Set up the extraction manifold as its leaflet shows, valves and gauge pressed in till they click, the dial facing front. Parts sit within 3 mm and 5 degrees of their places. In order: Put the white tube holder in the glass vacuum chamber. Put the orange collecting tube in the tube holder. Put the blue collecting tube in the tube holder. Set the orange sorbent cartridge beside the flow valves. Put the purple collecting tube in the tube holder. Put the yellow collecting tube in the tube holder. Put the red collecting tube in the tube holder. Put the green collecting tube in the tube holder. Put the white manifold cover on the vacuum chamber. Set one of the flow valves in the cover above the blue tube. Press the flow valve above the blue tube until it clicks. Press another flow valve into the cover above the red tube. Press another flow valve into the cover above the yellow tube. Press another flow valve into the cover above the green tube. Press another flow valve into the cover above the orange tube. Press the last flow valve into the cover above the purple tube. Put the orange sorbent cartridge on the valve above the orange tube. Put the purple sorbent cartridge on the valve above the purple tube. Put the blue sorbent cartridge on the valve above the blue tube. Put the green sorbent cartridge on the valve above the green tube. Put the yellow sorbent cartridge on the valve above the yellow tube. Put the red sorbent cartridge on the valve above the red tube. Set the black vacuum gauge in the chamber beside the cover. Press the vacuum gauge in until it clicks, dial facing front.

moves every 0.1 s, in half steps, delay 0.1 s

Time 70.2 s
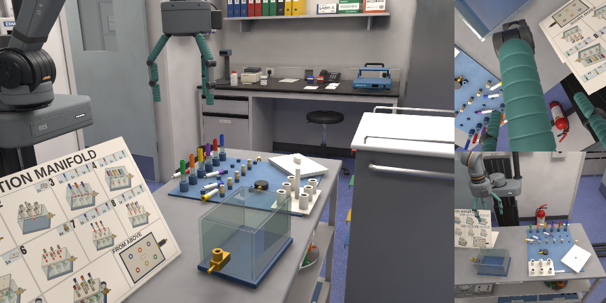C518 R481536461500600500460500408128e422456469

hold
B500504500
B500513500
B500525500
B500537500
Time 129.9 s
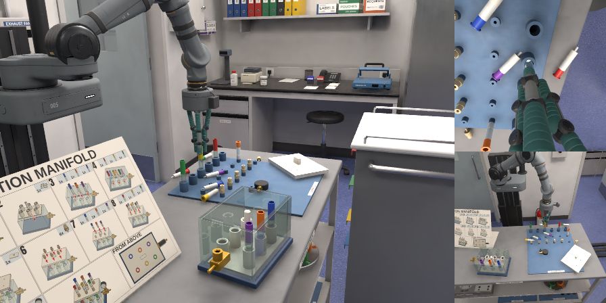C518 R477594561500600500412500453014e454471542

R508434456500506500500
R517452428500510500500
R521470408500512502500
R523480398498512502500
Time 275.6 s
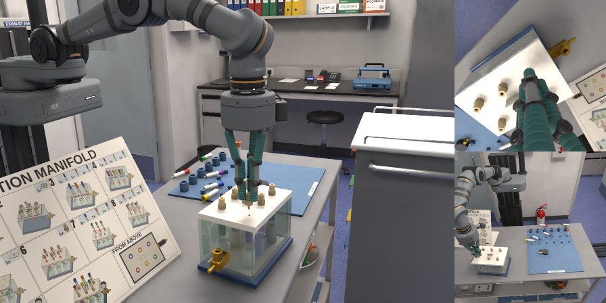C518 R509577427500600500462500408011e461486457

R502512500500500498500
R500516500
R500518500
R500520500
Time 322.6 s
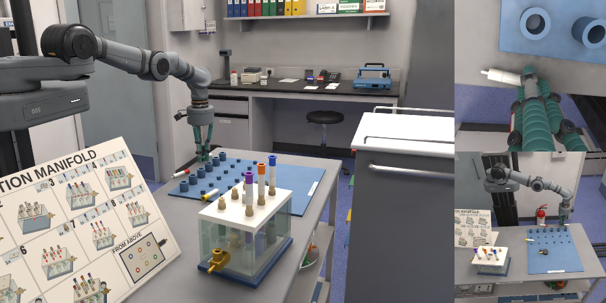C518 R476620607500600500547500412018e443527562

hold
hold
hold
R500468496498500500500
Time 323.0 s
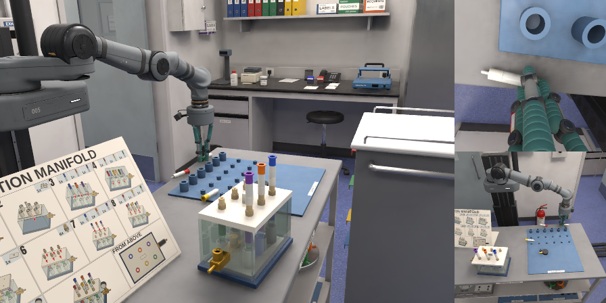C518 R476620607500600500547500412017e443527562

R502440484496500502500
R504438452490498504500
R507452418484496508500
R511464400480496510500
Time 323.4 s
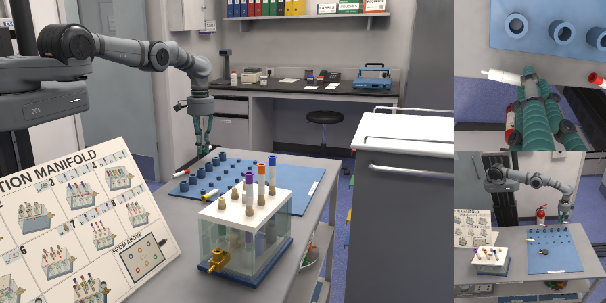C518 R477609600499600495548497412017e444520559

R513470394478496510500
R511472392476496510500e522472472
R511472392474496510500e520478474
R511472392472494510500
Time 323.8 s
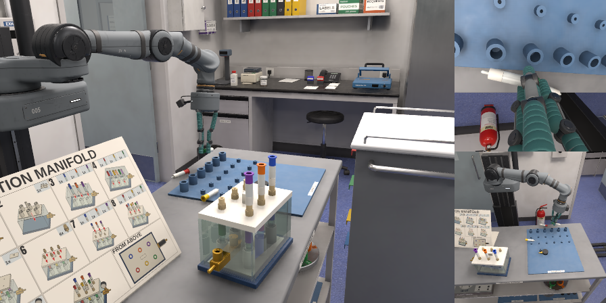C518 R479602577492598480551487415017e448512550

R511472390470494512500
R513474390470494512500
R513472392470494512500
R511470390468494512500
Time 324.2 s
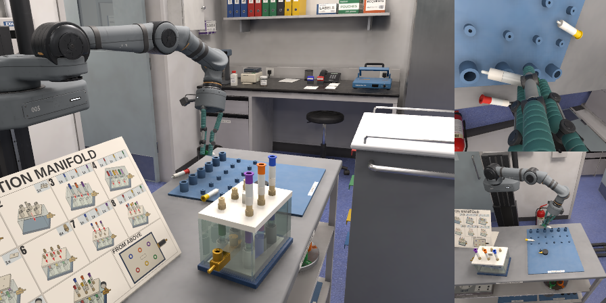C518 R482596554486591461557474422017e453506546

R511470392466494512500
R513470392466494512500
R513470392466494512500
R511470392468494514500e522510482
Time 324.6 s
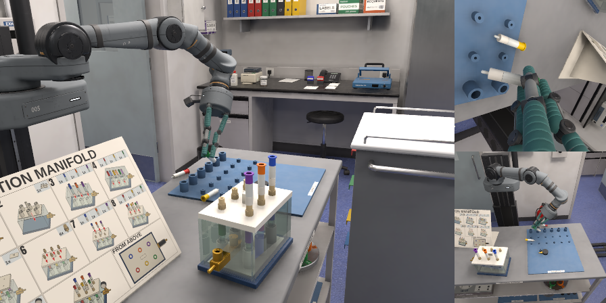C518 R484590533482580443562464430017e458503543

R511470392468492514500
R513470390466492512500
R513470394466492512500
R513470396468494512500
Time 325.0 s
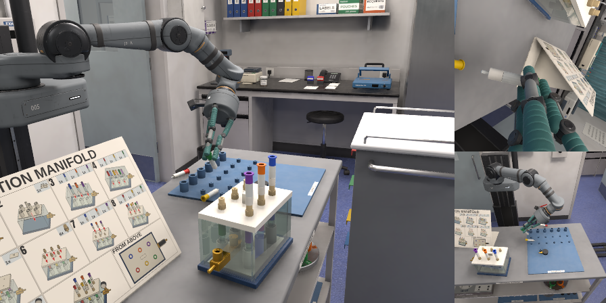C518 R487583506478560423569454444017e462504538

R513470394468494512500
R513468392470494512500
R513468392470492512500
R513470394472492512500
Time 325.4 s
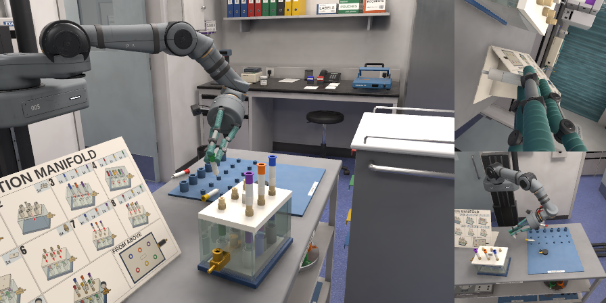C518 R490576483477540411576450458017e467506531

R513470396472494510500
R513470394474494510500
R513470394476494510500
R515470394478494508500
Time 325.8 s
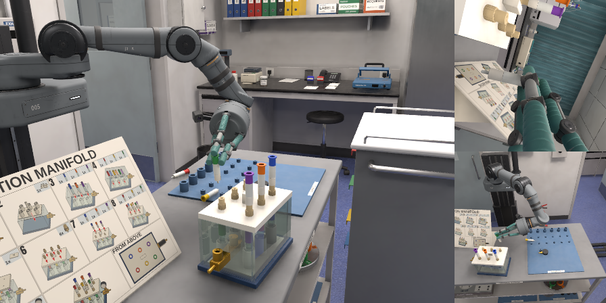C518 R493570463478522405581449470017e471510521

R515470398478496508500
R511476412482496506500
R509482432488496504500
R504488464
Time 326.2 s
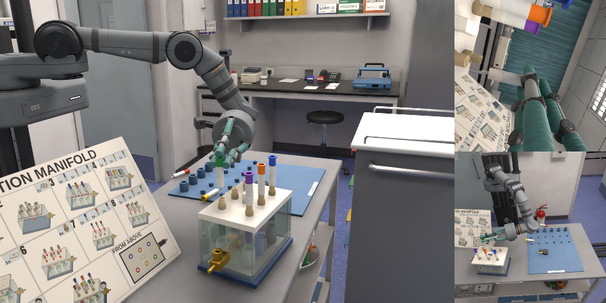C518 R496563440481506402584450480017e473513508

R500496488498500502500
R502500502
hold
hold
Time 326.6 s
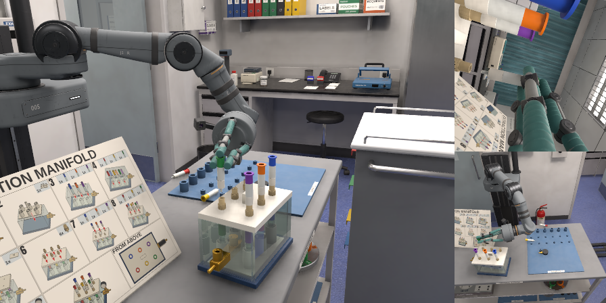C518 R496562437481504402585451482017e474513505

R500508500498500498500
R500514500496498496500
R500518500
R500520500
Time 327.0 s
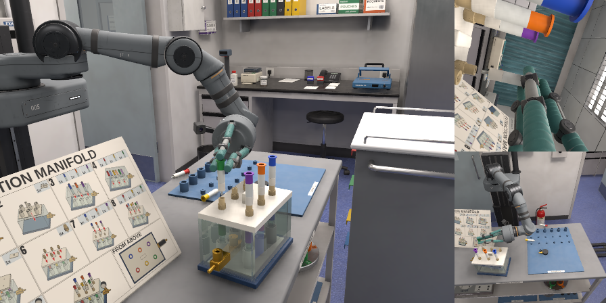C518 R496564437481502402584449483017e473516505

R500520500
R500518500
R502514498
hold
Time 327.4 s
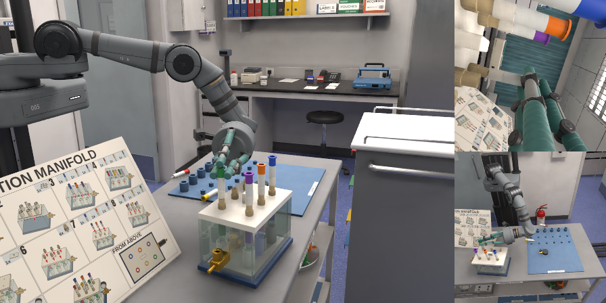C518 R496568437482502402584449483017e473520505

hold
R502502500502500500510
hold
hold
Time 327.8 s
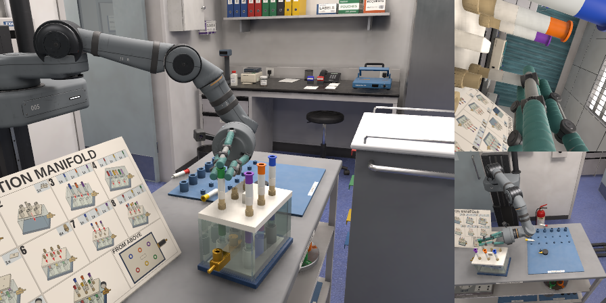C518 R496568437482503402584449483021e473520505

hold
hold
hold
hold
R504492522
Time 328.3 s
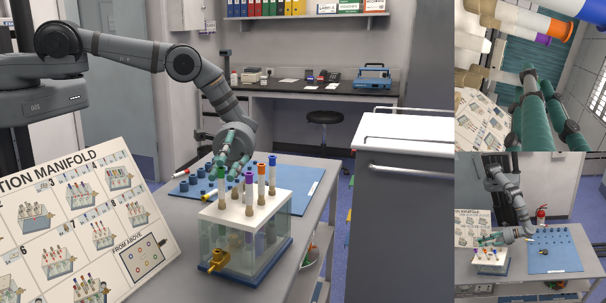C518 R496568437482503402584449483027e473520505

R508486544
R506498562510502496500
R499516566522506490500
R495530564528508488500
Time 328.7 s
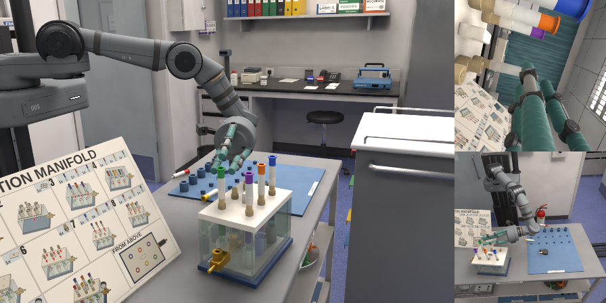C518 R497567445481506402584449481027e473518511

R494538558532508486500
R494538554534508486500
R494536552534510486500
R494536550534510486500
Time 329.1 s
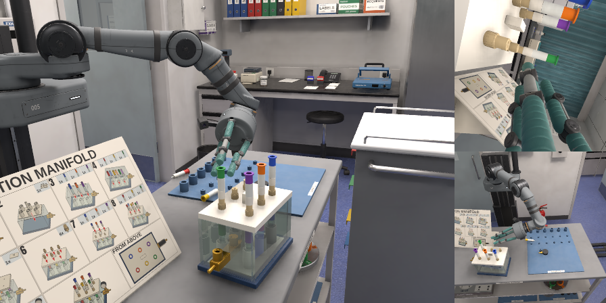C518 R496575458478530407577447465027e472511516

R494536548534508486500
R494534548534508486500
R496532546536508486500e484460480
R496530546536508486500e482462476
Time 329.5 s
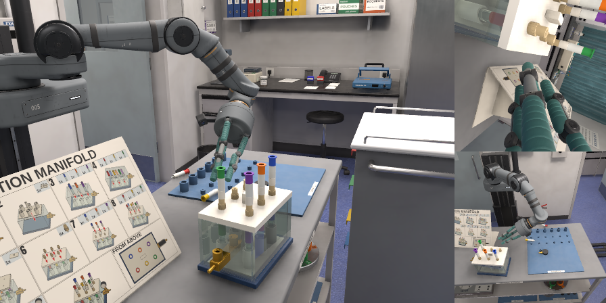C518 R495582468477551417570450449027e470503516

R494530546534508486500e480466476
R496530546534508486500
R496532546534510486500
R496532548534510486500
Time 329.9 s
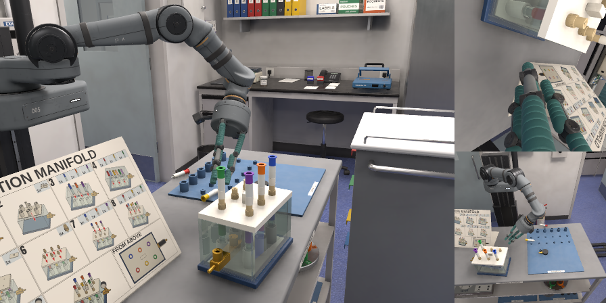C518 R493589480480574436561459432027e466496512

R496530548536508486500
R496530548536508486500
R496532550534508486500
R498534552534508486500
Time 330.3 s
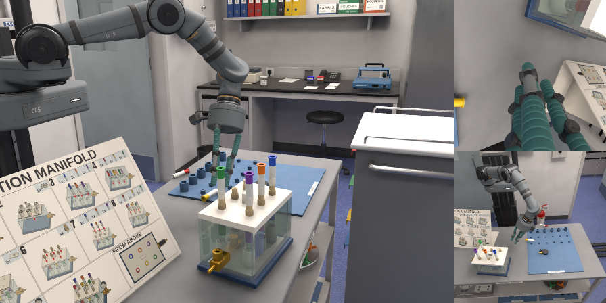C518 R493595489484588456553470421027e462491506

R496534554536508486500
R496536558536508486500
R494538560534506486500
R494536558530506488500
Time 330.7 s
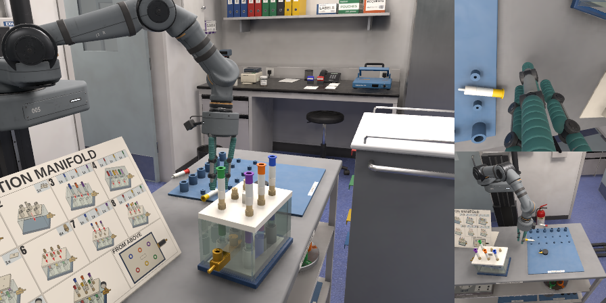C518 R492604503493598483545488411027e457490501

R496530548524506490500
R498518528514502494500
hold
R500502500
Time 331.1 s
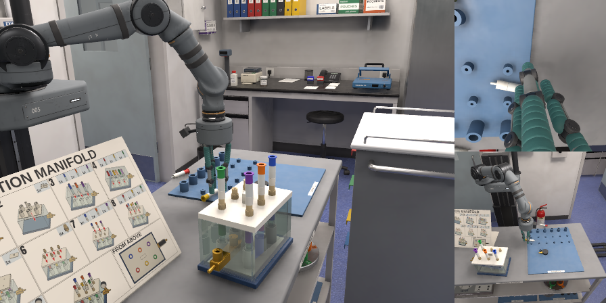C518 R491610513500600499541499409027e454492500

hold
hold
hold
R482506504
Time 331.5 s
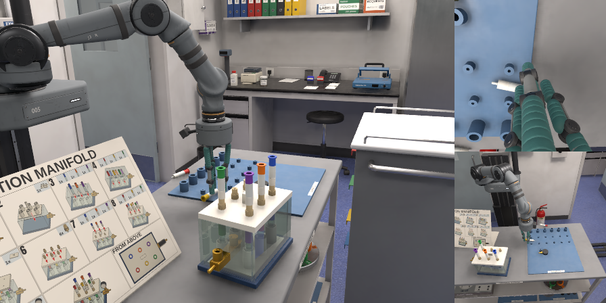C518 R491610513500600500541500409027e454492499

R464512510
R458512512
R464512512
R480516506
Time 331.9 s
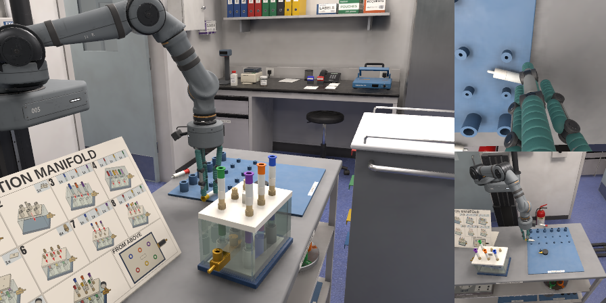C518 R485612515501600500541500409027e452491501

R494518502
R500520500e500522498
R500522500
hold
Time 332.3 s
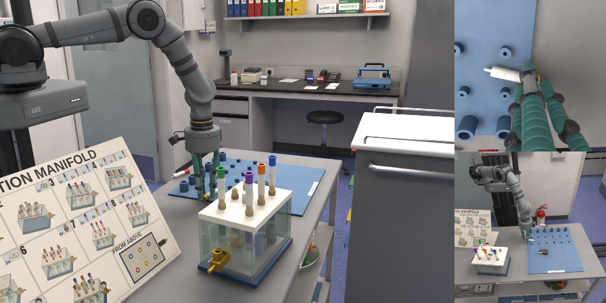C518 R482616516500600500541500409027e451494501

R500504500
hold
R500500500500500500472
hold
hold
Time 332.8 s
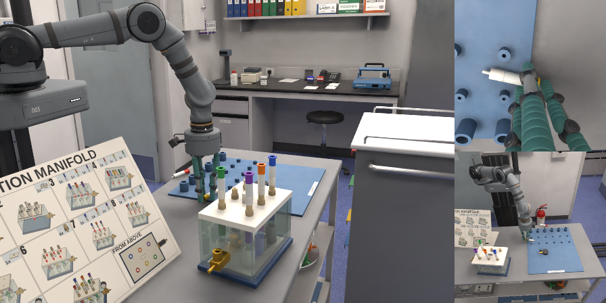C518 R482617516500600500541500409027e451495501

hold
hold
hold
hold
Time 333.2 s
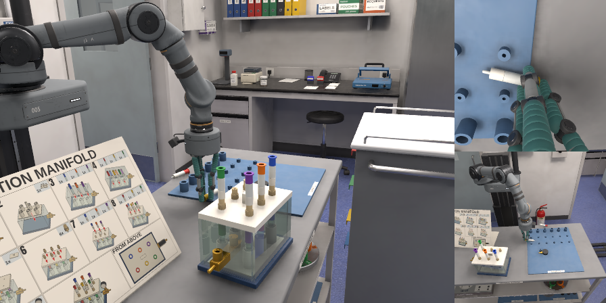C518 R482617516500600500541500409018e451495501

hold
R502470496498498502500
R502440490494496504500
R506434474484490510500
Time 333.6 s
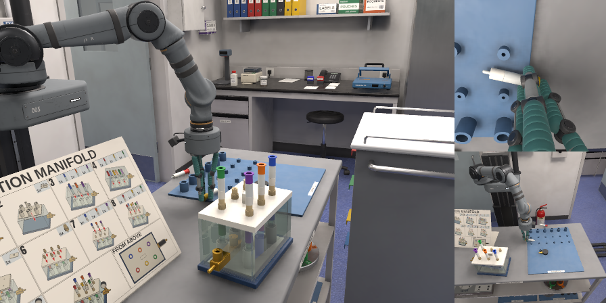C518 R482615516500600499542499409018e451493501

R510446458474486514500
R516458448470484516500
R516464446468482514500
R514466446466482514500
